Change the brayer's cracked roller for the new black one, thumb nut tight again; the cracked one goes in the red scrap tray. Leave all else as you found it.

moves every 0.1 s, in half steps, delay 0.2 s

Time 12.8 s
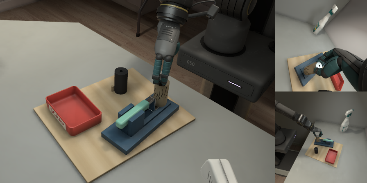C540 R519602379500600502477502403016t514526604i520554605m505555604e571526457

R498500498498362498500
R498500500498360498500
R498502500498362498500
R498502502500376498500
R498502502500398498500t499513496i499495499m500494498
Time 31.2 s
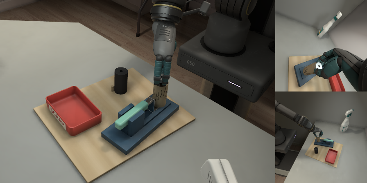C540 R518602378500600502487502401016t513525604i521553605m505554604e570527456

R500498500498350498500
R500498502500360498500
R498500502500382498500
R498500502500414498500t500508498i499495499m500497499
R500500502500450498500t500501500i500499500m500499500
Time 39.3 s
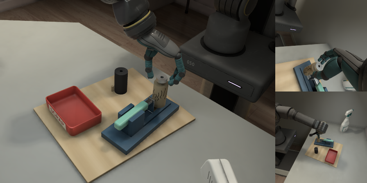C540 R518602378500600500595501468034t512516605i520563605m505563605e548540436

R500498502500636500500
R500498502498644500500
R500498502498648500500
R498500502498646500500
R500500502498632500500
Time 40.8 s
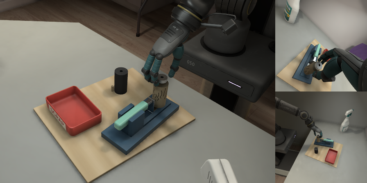C540 R519602378502600501408502460034t512516605i520563605m505563605e573526455

R498498500499650504500
R500500500502642502500t501507500i500496500m500495500
R500500502502620502500i500490500
R500500502502590500500t500507500i500495500m500495500
R500500502502554500500t500506500i500495500m500494500
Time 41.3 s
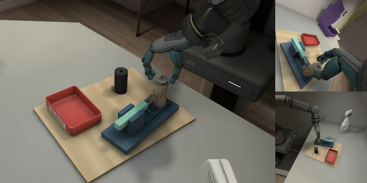C540 R518602378501600499412501548032t512517605i520562605m505562605e566532440

R500500502500516500500t500502500i500497500m500495500
R500500502500478500500t501505498i500497499m500498499
R498500502500442500500t502511496i499494498m500497498
R498500502500404500500t502517494i499492497m500495497
R500498500500376500500
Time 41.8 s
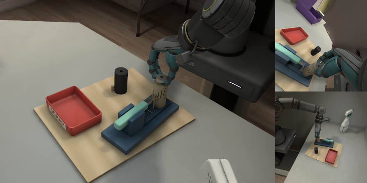C540 R518602378500600499432500573018t513524605i520555605m505554605e564535434

R500498500500360500500t501516495i499490497m500494498
R500498502500354500500
R502498502500354500500
R502498502500360500500m500495498
R500498502500376502500
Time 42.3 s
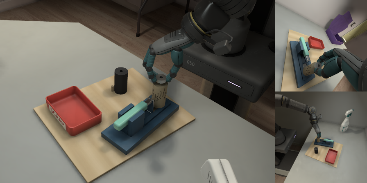C540 R518602378501600500400501495016t513526604i521555605m505553604e572527452

R498498500498392502500
R496498499498404502500
R496498499498408502500
R494498499498408502500
R496498497498408500500
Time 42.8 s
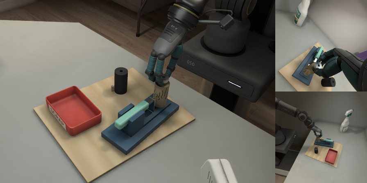C540 R519602378501600501430502428015t513526604i521555605m505553604e575526459

R498498498498396500500
R499498496498378500500
R499498496498362500500
R498498498496354499500
R498498498496350499500
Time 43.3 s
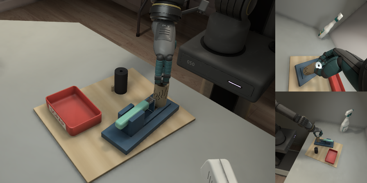C540 R519602378501600502491502400015t513526604i521555605m505553604e570527455

R498498500498350500500
R498498502498364500500
R498500502500388498500t501514495
R500500502500422498500t500507498i499495499m500498499
Rt500499500i500501500m500501500
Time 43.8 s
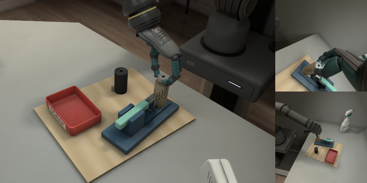C540 R518601378499600500580501439016t513526604i521555605m505553604e553535441

R500498502500482500500
R500498502t500499500i500502500m500502500
Rt500499500i500502500m500502500
Rt500497500i500503500m500503500
Rt500493500i500506500m500506500
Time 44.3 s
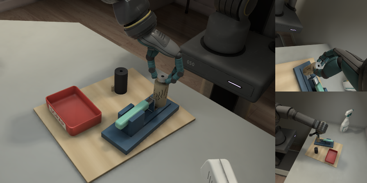C540 R518602378500600500595500470019t513524604i521557605m505555605e548540436

Ri500504500
Ri499503500m500504500
Rm500502501
hold
Rt500499500
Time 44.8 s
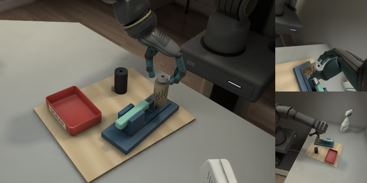C540 R518601378500600500595500470034t513516604i520563605m505562606e548540436

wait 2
R500500500500522500500
R500500500500550500500
R500500502500588500500
R500498502500618500500
R500498502500636500500
R500498502500646500500
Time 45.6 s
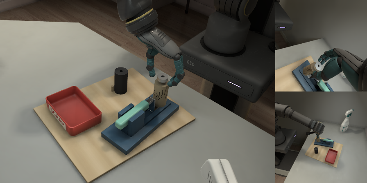C540 R519602378500600501577501436034t513516604i520563605m505562606e553535442

R500500502498648500500
R497500504498646500500
R498500502498630500500
R498498502498612502500
R498498498498598502500
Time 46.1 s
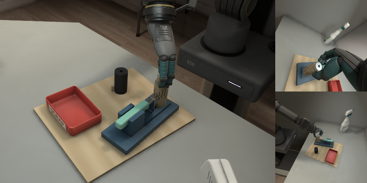C540 R519602378501600502496502400034t513516604i520563605m505562606e567527454

R500496498498592502500
R501496496498592500500
R498498498498592502500
R496498497498600502500
R494498497500614502500
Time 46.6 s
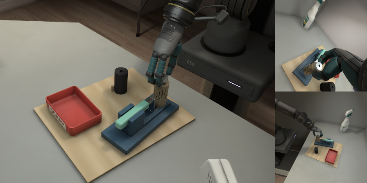C540 R519602379501600501434502425034t513516604i520563605m505562606e575526459

R494496497499630504500
R494496499499642504500
R496496499499648506500
R496498501499650504500
R500500502500642502500t500504500i500496500m500495500e462546397
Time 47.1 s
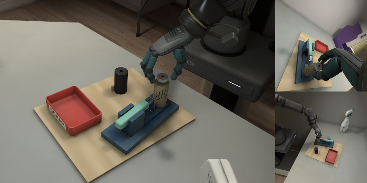C540 R519602378502600500400502498034t513516604i520563605m505562606e572527452

R500500502502620502500t500510500i500490500m500494500
R502500502502588502500i500495500m500494500
R500500502502552500500t500503500i500495500m500494500
R500500502500516500500t500503500i500496500
R498500502500480500500t500503499i500497499m500497499
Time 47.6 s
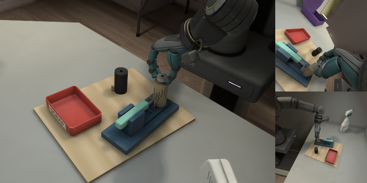C540 R519602378500600500433500574020t513524604i520556605m505557606e564535433

R500500500500442500500t501512497i499496499m500496498
R498500500500404500500t502518494i499494497m500493496
R498498502500376500500t501515495i499494498m500494497
R498498502500360500500t500511497m500494498
R500498502500354500500
